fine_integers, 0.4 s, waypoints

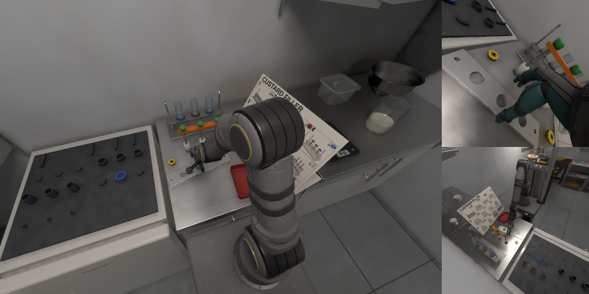R 451 77 44, 0 0 -100, 99 17 0, 74, tips 13 -4 105, 20 83 106, 5 82 105. Base. Head -19 52. Camera 11 134 691, 59 -21 -78, -33 -94 0
45132,7663,4388,20268,23950,-36,7372,1287,-413,10464,2010,8271,10557,478,8167,10518,0,0,0,-3383,8992

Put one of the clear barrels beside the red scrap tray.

45162,7559,14562,19720,24450,-29,7398,1291,-468,10481,2010,8252,10561,582,8277,10517,13,-5,0,-3383,8990
